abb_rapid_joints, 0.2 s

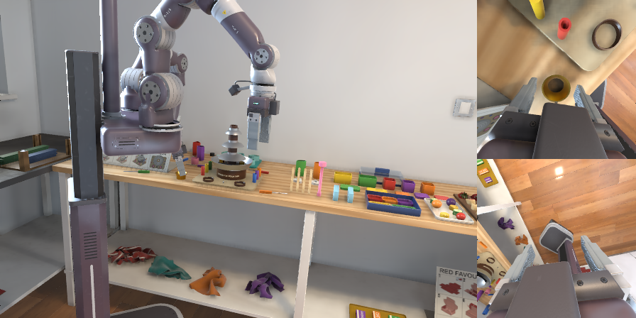R joints 46 -8 40 103 0 46 0, 277 -408 1136, 0 0 -100, -71 -70 0, 94. L joints 41 39 55 102 -25 -28 -28, 278 320 840, 25 -4 -97, -18 -98 -1, 76. Torso joints 825. Base. Camera -193 -1256 1337, 42 87 -25, 90 -42 6
T_ROB_R: MoveAbsJ [45.6,-8.2,39.5,102.6,0.3,46.2,-0.2], vmax, fine, tool0;
T_ROB_R: g_MoveTo 94.0;
T_ROB_L: MoveAbsJ [41.0,38.7,55.2,102.1,-24.8,-27.7,-28.4], vmax, fine, tool0;
T_ROB_L: g_MoveTo 75.8;
Set_torso [824.7];
Set_base [0.0,0.0,0.0];

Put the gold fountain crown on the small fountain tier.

T_ROB_L: MoveAbsJ [41.1,40.6,55.7,100.2,-24.3,-28.3,-29.1], vmax, fine, tool0;
Set_base [-0.1,0.1,0.0];
